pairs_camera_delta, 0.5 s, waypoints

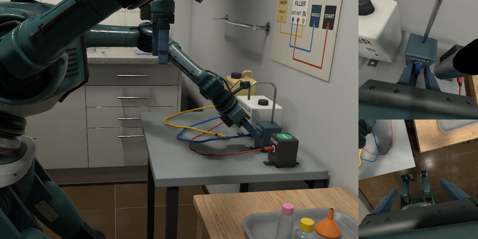R -45 -150 861, -4 95 31, 17 31 -94, 110. L 236 42 1184, 67 66 34, 17 31 -94, 31. Base. Camera 452, 4 -95 -31

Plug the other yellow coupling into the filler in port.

R: position x=+0 y=+0 z=+0 | L: position x=-24 y=-21 z=-2 rotation rx=-0.1 ry=-0.5 rz=-0.4 grip=+2 | base forward=+0 left=+0 turn_left=+0.0
